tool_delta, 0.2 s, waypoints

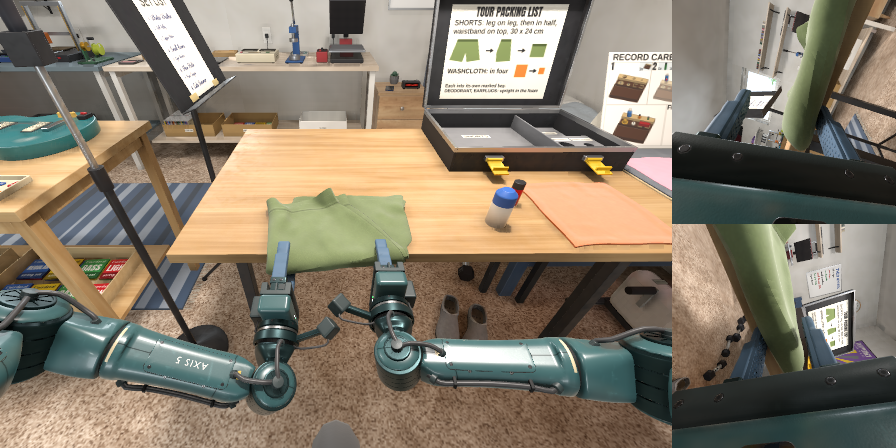R 84 396 410, 0 0 100, 1 -100 0, 40. L -91 388 386, 1 -22 98, 1 98 22, 73. Base. Head 0 38. Camera 1188, 0 62 79, 100 0 0

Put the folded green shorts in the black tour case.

R500499500500500500493 L500494501493500500497 B500500500 E500500
